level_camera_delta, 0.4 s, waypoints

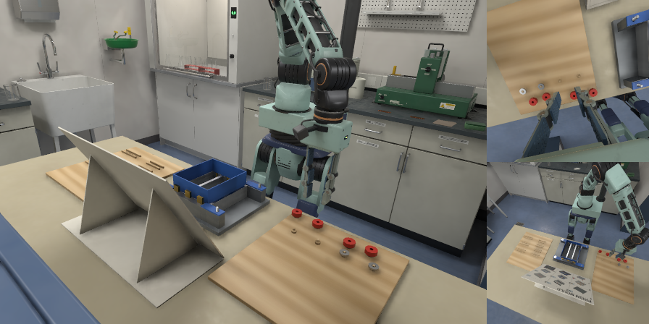R 192 376 697, 0 100 1, -77 -1 64, 36. Base. Camera 521, 1 40 92, 100 -3 0

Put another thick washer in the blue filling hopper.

R561530435499500500500 B500500500
